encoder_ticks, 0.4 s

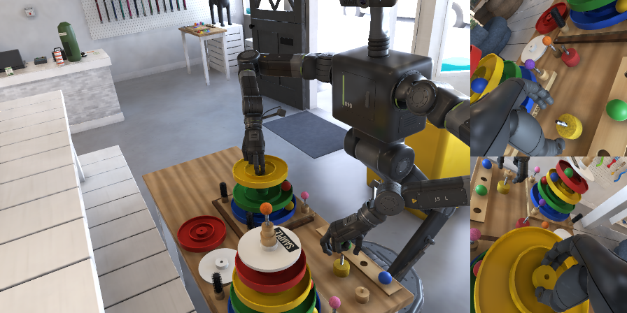R joints 96 54 -107 121 78 -40 11, 401 -113 188, 0 0 -100, 49 87 0, 30, tips 15 23 124, 24 68 125, 6 69 125, -10 43 56, -22 42 51. L joints 21 78 -48 125 53 -38 16, 352 275 87, 0 0 -100, -81 58 0, 56, tips 14 -11 124, 24 -82 125, 7 -83 125, -10 -40 66, -22 -39 60. Torso joints 288. Base. Camera 890 880 845, -33 -81 -48, -90 42 -10
3136,2661,834,3424,2932,1590,2170,30,15,23,124,24,68,125,6,69,125,-10,43,56,-22,42,51,2285,2938,1505,3474,2648,1619,2235,56,14,-11,124,24,-82,125,7,-83,125,-10,-40,66,-22,-39,60,288,0,0,2048

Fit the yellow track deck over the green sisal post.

3132,2659,833,3425,2925,1592,2175,16,16,45,118,23,58,123,5,57,121,-11,44,55,-22,42,51,2284,2938,1505,3475,2646,1618,2237,56,15,-11,124,24,-82,125,7,-83,125,-10,-40,66,-21,-39,60,289,0,0,2048
